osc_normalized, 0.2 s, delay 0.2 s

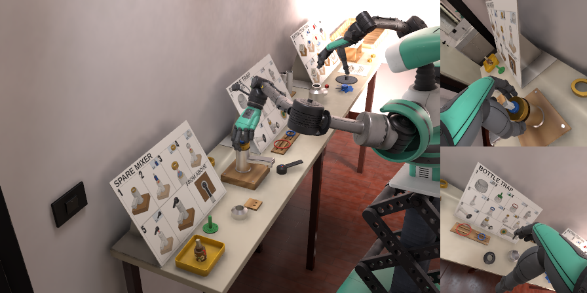R 423 -84 324, 0 0 -100, 100 0 0, 96, tips 15 -12 123, 21 106 124, 4 106 125, -13 107 122, -28 104 102. L 555 330 144, 2 -1 -100, 6 -100 1, 54, tips 15 -12 125, 23 -81 126, 7 -81 125, -10 -40 66, -22 -39 59. Camera -382 1601 1071, 55 -66 -51, -78 -62 -3

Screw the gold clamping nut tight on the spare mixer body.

[0.000, 0.000, 0.000, 0.000, 0.000, 0.000, -1.00, 0.000, 0.000, 0.000, 0.000, 0.000, 0.000, 0.000, 0.000, 0.000, 0.000, 0.000, 0.000, 0.000, 0.000, 0.000, 0.000, -0.004, 0.003, -0.001, -0.007, 0.186, 0.39, 0.001, -0.019, 0.000, 0.000, 0.011, 0.000, 0.000, 0.020, 0.000, 0.000, 0.000, 0.000, 0.000, 0.000, 0.000]
